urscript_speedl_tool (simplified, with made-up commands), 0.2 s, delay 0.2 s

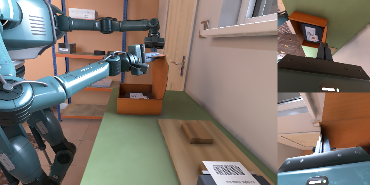R 74 53 689, 77 -15 62, 18 98 2, 2. L 89 88 921, 3 87 -48, 100 0 5, 2. Base. Camera 299, 2 30 95, 100 -7 0

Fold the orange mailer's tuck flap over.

right: speedl(in_tool([0.004, 0.028, -0.008, 0.41, -0.01, -0.29]), a=5)
right: rq_move(255)
left: speedl(in_tool([0.000, 0.000, 0.000, 0.00, 0.00, 0.00]), a=5)
left: rq_move(255)
set_base([0.000, 0.000, 0.00])
